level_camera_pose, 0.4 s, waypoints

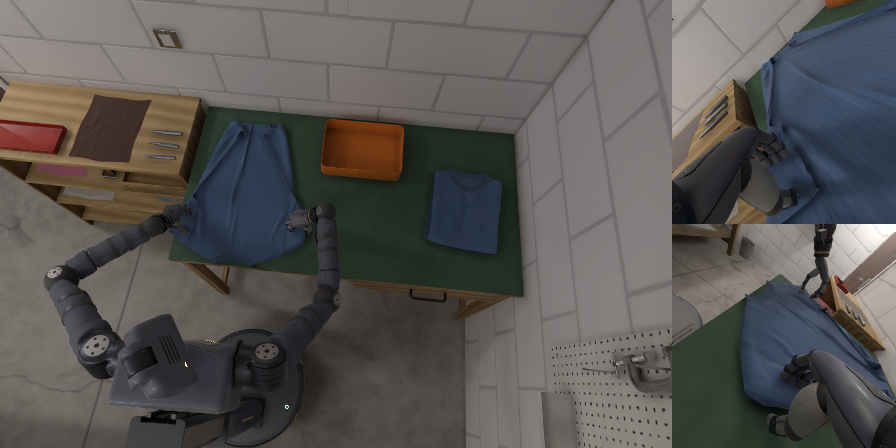R -133 1530 566, 1 100 0, -99 1 15, 52, tips 15 13 124, 21 80 125, 4 80 125, -13 80 121, -27 83 109. L -601 1528 604, 0 100 0, -20 0 -98, 42, tips 14 -18 124, 21 -75 125, 4 -76 125, -13 -76 122, -28 -78 109. Base. Camera 2361, 0 93 36, 100 0 0
R467883392501600500401501515052t500500500i500500500m500500500r500500500l500500500 L350882401500600500480500402042t500500500i500500500m500500500r500500500l500500500 B500500500

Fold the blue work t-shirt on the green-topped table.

R466885391501600500401501515052 L350884401500600500480500402042
